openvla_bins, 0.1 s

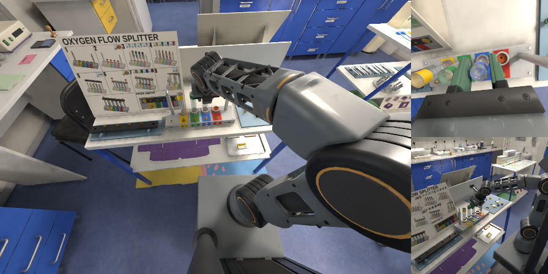R -2 -162 537, -5 2 100, 99 -10 6, 32. Base. Camera 495, 0 -52 -86

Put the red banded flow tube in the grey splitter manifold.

128 126 124 128 128 128 103 128 128 128
